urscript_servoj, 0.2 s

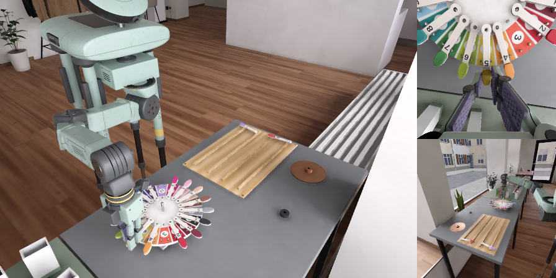R joints 73 103 -81 71 -80 103 -106, 714 -354 71, 0 0 -100, 96 29 0, 17. Torso joints 551. Base. Camera 1204 -535 690, -61 57 -55, 68 73 -1
servoj([1.2654, 1.8044, -1.4139, 1.2370, -1.3992, 1.7937, -1.8536])
rq_move(220)
set_torso([0.551])
set_base([0.000, 0.000, 0.0000])

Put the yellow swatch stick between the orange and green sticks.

servoj([1.2715, 1.7963, -1.4174, 1.2555, -1.4047, 1.7822, -1.8444])
rq_move(230)
